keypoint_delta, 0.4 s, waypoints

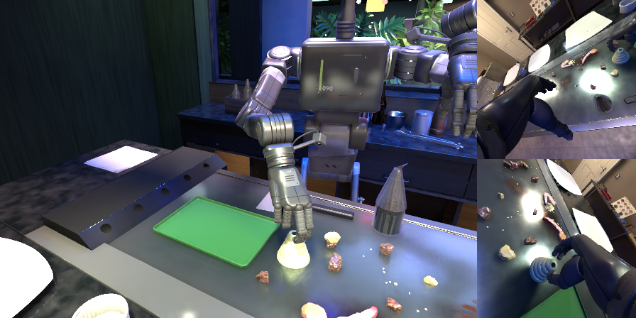R 111 405 543, 0 100 0, 22 0 -98, 37, tips 15 21 124, 24 73 126, 7 73 126, -9 40 63, -22 40 57. L 446 197 624, 0 100 0, 29 0 96, 96, tips 15 12 123, 21 -106 124, 4 -106 125, -13 -107 122, -28 -104 102. Base. Camera 1296, -1 40 92, 100 3 0

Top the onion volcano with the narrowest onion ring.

R492440532496500522506500477t500488500i500512500m500512500r499500503l501499503 L500500500500500500500500500 B500500500
